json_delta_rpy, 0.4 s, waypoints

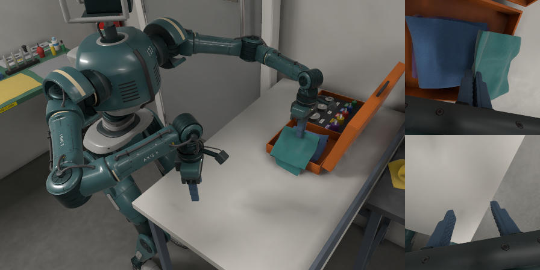R 448 -158 165, 1 0 -100, 51 -86 0, 60. L 557 296 89, -2 -14 -99, -6 -99 14, 3. Base. Camera 912 -644 879, -51 59 -62, 80 60 -9

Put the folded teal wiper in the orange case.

{"right": {"position": {"x": 0.0, "y": 0.1, "z": 0.0}}, "left": {"position": {"x": 3.2, "y": 37.6, "z": -17.5}, "rotation": {"roll": -2.4, "pitch": 0.4, "yaw": 0.4}, "grip": 0.05}, "base": {"forward": -0.1, "left": 0.0, "turn_left": 0.0}}
